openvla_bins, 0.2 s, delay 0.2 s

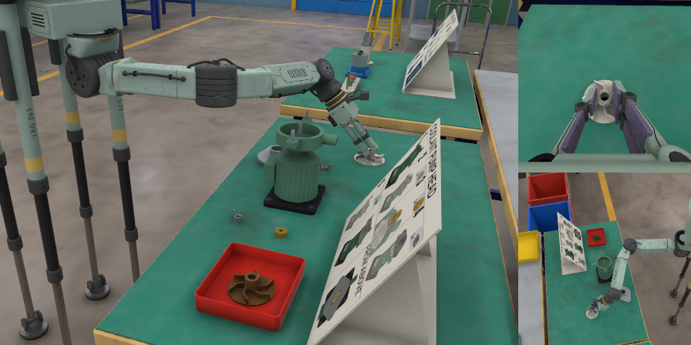R 310 -77 1400, 61 77 17, -30 42 -86, 25. Base. Camera 585, 3 -90 -44

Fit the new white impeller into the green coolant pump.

128 120 124 128 128 128 32 128 128 128
